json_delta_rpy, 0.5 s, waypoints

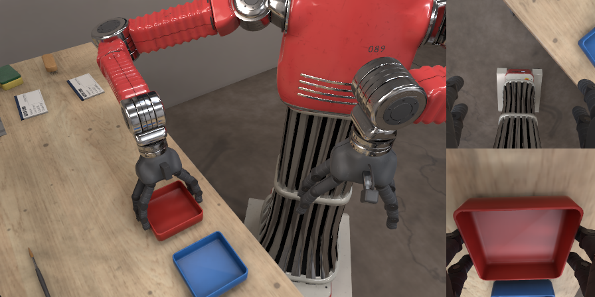R 458 -352 928, 18 19 -97, -71 71 0, 115, tips 18 -66 147, 18 64 147, -18 64 147, -18 -66 147. L 518 -4 1097, 0 0 -100, 0 -100 0, 126, tips 18 74 147, 18 -74 147, -18 -74 147, -18 74 147. Camera 957 -129 1625, -70 -14 -70, -20 98 0

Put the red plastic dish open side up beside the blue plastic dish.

{"right": {"position": {"x": -9.4, "y": 4.8, "z": 64.1}, "grip": 1.00, "thumb": {"thumb_x": 0.0, "thumb_y": -7.9, "thumb_z": 0.1}, "index": {"index_x": 0.0, "index_y": 9.7, "index_z": -0.2}, "middle": {"middle_x": 0.0, "middle_y": 9.7, "middle_z": -0.2}, "ring": {"ring_x": 0.0, "ring_y": -6.9, "ring_z": -0.1}}, "left": {"position": {"x": 0.1, "y": -0.1, "z": 0.1}}}
